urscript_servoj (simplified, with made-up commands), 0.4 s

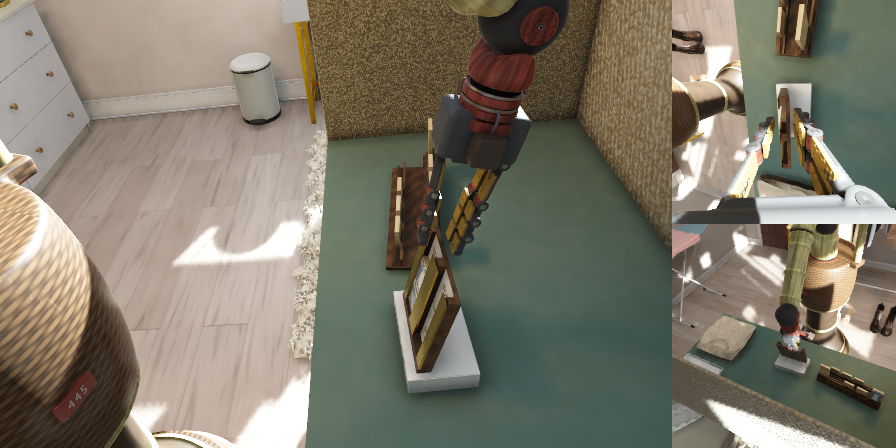R joints -30 43 23 66 1 63 95, 584 328 190, -24 -12 -96, 88 39 -27, 30. Torso joints 299. Camera 691 -162 632, -36 68 -64, 92 37 -12
servoj([-0.5260, 0.7435, 0.4036, 1.1485, 0.0203, 1.1075, 1.6646])
rq_move(197)
set_torso([0.299])

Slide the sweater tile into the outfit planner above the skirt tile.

servoj([-0.5350, 0.7387, 0.3887, 1.1386, 0.0224, 1.1366, 1.6728])
